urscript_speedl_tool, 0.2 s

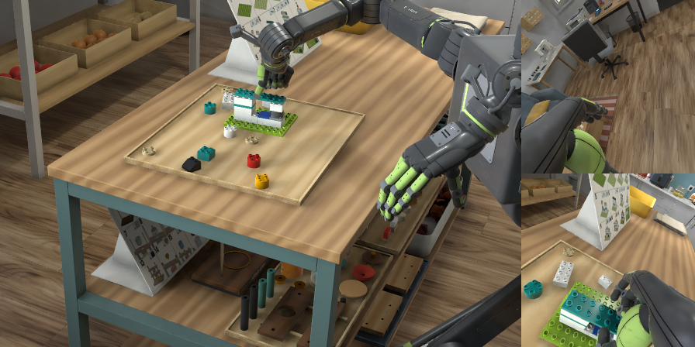R 38 821 1884, -24 97 8, 34 1 94, 26, tips 16 19 107, 16 75 108, 6 43 73, -10 41 64, -22 39 59. L 268 619 1040, 0 100 0, 98 0 19, 96, tips 15 12 123, 21 -106 124, 4 -106 125, -13 -107 122, -28 -104 102. Base. Camera 912, 2 49 87, 100 -4 0

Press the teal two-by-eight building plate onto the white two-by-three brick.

speedl(in_tool([-0.102, 0.062, -0.034, 0.00, 0.00, 0.00]), a=5) # right
rq_move(186) # right
set_thumb([0.000, 0.000, 0.000]) # right
set_index([0.000, 0.000, 0.000]) # right
set_middle([0.000, -0.002, 0.008]) # right
set_ring([0.000, 0.000, 0.005]) # right
set_little([0.000, 0.000, 0.000]) # right
speedl(in_tool([-0.001, -0.002, 0.001, 0.00, 0.00, 0.00]), a=5) # left
rq_move(0) # left
set_thumb([0.000, 0.000, 0.000]) # left
set_index([0.000, 0.000, 0.000]) # left
set_middle([0.000, 0.000, 0.000]) # left
set_ring([0.000, 0.000, 0.000]) # left
set_little([0.000, 0.000, 0.000]) # left
set_base([0.000, 0.000, 0.00])
